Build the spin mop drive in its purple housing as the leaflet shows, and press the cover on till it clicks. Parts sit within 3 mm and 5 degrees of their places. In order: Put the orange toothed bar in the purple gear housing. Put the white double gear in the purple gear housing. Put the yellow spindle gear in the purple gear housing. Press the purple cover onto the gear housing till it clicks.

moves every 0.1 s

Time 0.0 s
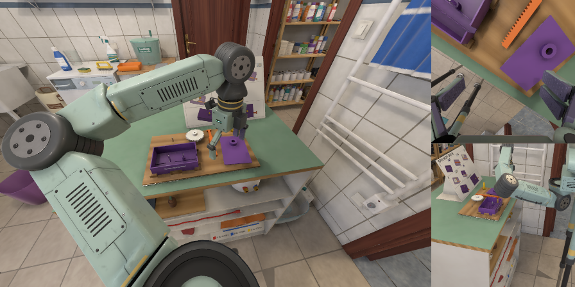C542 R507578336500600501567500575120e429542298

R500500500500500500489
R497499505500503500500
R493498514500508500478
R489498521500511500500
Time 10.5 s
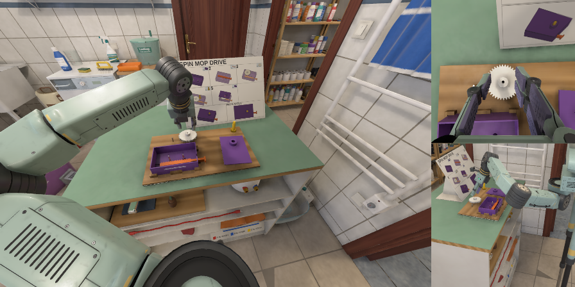C542 R468582372493589544599500516042e416544276

R500517500500501500492
R500518500
R500514500
hold
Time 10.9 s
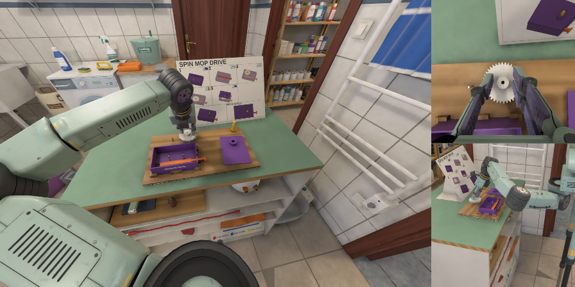C542 R468589372493589544599500516034e415547276

R500503500
hold
R500500500500500500466
hold
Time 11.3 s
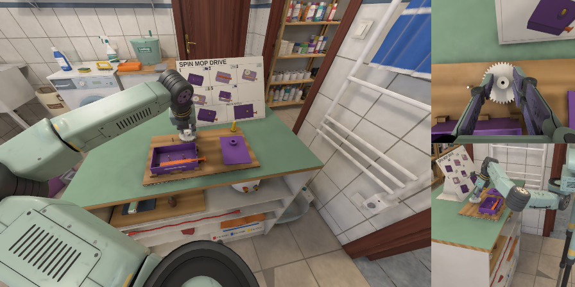C542 R468589372493589544599500516031e415548276

hold
hold
hold
hold
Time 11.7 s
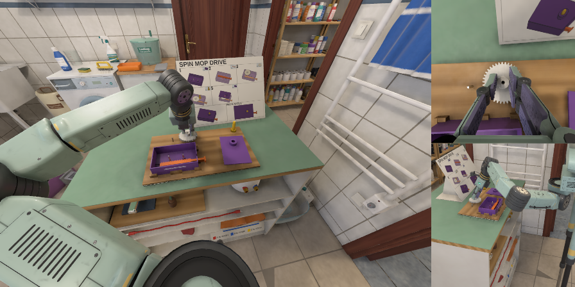C542 R468589372493589544599500516020e415548276

hold
hold
hold
hold
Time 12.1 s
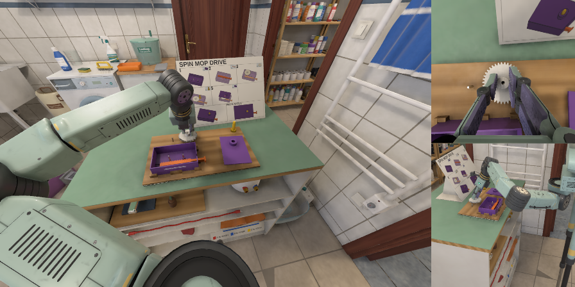C542 R468589372493589544599500516019e415548276

R499487498
R498475494500499500500
R493470480
R488474466499498500500
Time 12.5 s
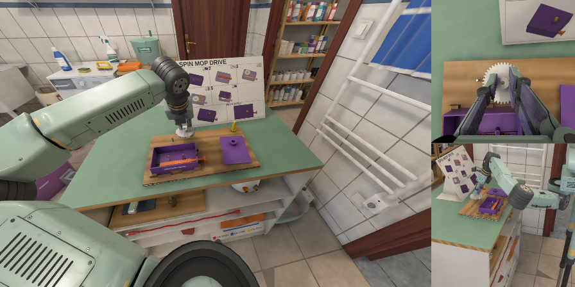C543 R466579366492589544599500517019e415544273

R484480454499498500500
R483486449499498500500
R482491448499498500500
R482497451e491515455
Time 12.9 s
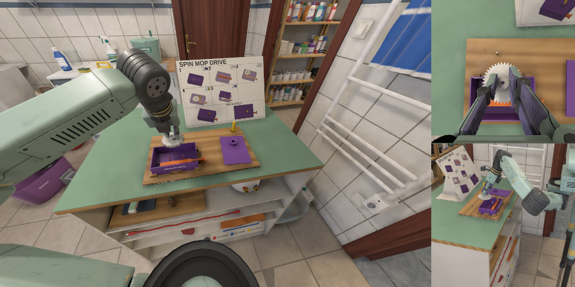C542 R459574346491589544598500519019e411545254

R487508464499499500500
R492518479499498500500
R497515491
hold
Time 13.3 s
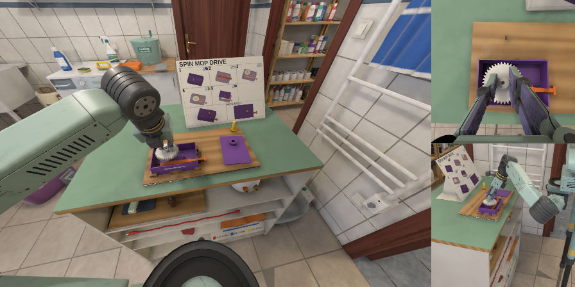C542 R457579338490590543598500521019e409550244

hold
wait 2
R500502500
R500505500500501500500
R500506501
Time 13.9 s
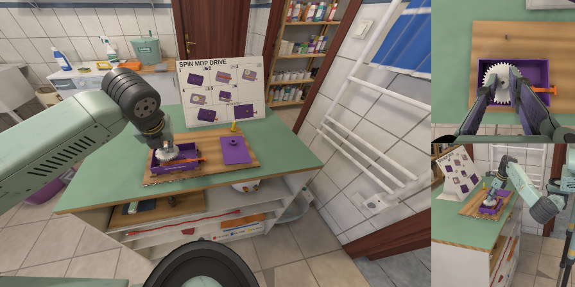C542 R457580338490590543598501521019e409551243

R500506501
R500506500
R500506500
R500506500
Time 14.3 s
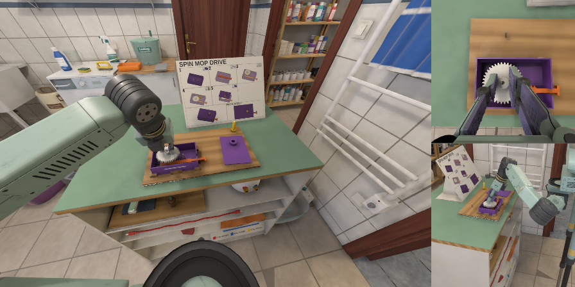C542 R457582338491590543598500520019e408552243

R500506500
R500506500
R500506500
R500505500
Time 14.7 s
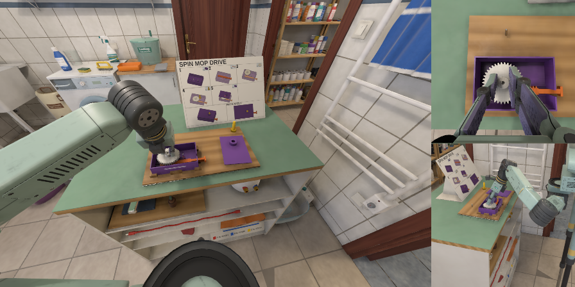C542 R456585338491590543598501520019e408553243

R500505500
R500506500
R500506500
R500505500
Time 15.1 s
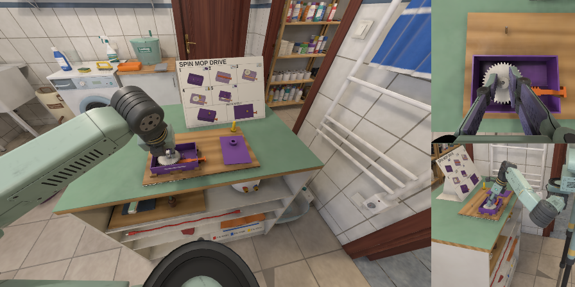C542 R456587338491590543598500520019e408554243

hold
hold
R500500500499501500514
R500500500499501500510
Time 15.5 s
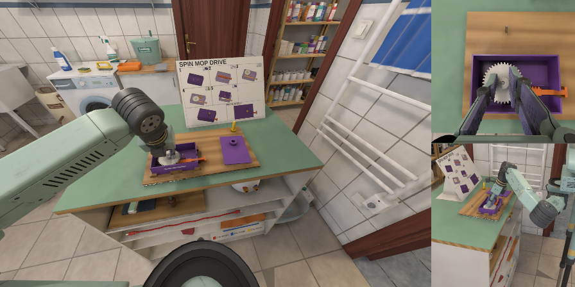C542 R456588338491590543598500520021e408555243

hold
hold
hold
hold
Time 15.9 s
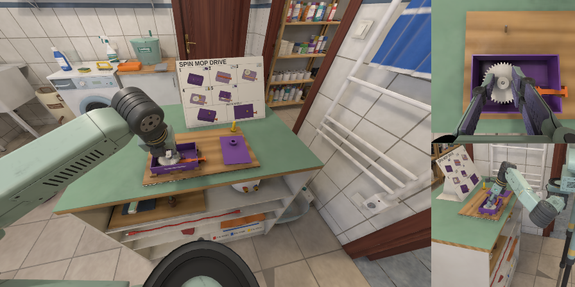C542 R456588338491590543598501519030e408555243

R501487500500501500500
R504475503500502500500
R515474511501505500500
R527480521501508500503
